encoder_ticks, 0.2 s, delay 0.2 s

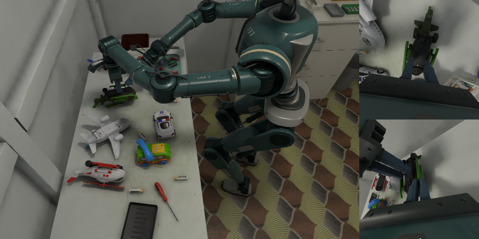R joints 80 0 -100 63 -111 17 53, 590 197 826, 45 74 -50, 56 -67 -49, 6. L joints 86 30 -84 58 -96 93 63, 601 254 846, 0 3 -100, 58 -81 -3, 26. Torso joints 289. Base. Camera 77 891 1614, 22 -58 -79, -93 -36 0
2954,2052,905,2767,784,2241,2651,6,3030,2395,1088,2713,954,3101,2769,26,289,0,0,2048

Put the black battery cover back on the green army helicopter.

2954,2052,905,2768,784,2241,2651,0,3030,2395,1083,2722,944,3097,2773,20,289,0,0,2048
